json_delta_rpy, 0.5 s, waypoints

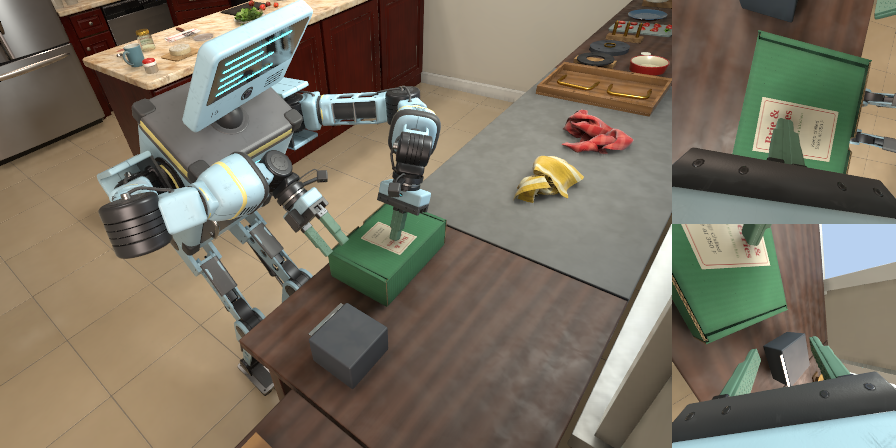R 517 -61 161, 76 2 -65, 65 2 76, 70. L 567 97 102, 2 -38 -93, -100 -2 -1, 0. Base. Camera 1038 -546 803, -56 53 -64, 75 66 -10

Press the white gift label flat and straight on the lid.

{"right": {"position": {"x": 0.1, "y": -0.1, "z": 0.1}}, "left": {"position": {"x": 6.8, "y": -0.3, "z": -1.9}}, "base": {"forward": 0.0, "left": -0.1, "turn_left": 0.0}}
